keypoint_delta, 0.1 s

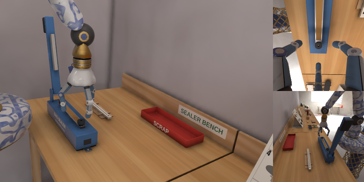R -162 355 776, -1 100 0, 99 1 10, 91, tips 0 -58 147, 45 26 147, -45 25 147. Base. Camera 490, 3 33 94, 100 -9 0

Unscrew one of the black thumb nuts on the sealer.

R500504500523501542477500458t500508500i490494500m510494500 B500500500
